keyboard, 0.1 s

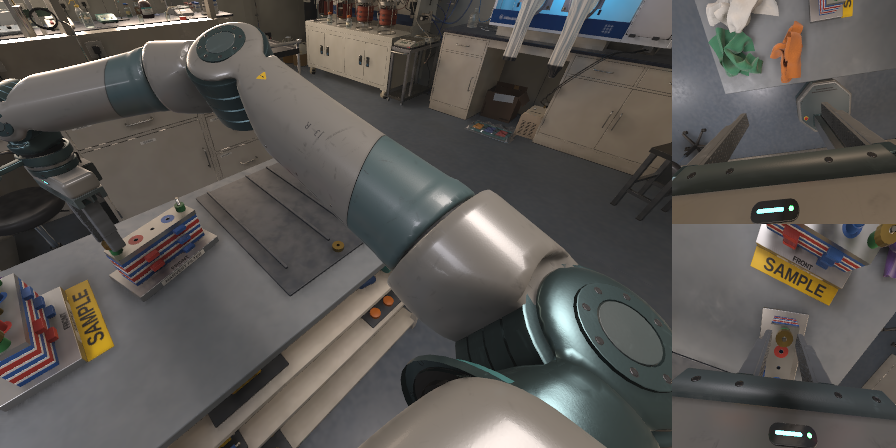R -456 425 418, 0 100 0, -87 0 50, 42. L -500 190 -102, 1 100 0, 73 -1 69, 128. Base. Head -43 42. Camera 570, 0 68 74, 100 0 0

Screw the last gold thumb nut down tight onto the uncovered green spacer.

R> d1 r5 q2
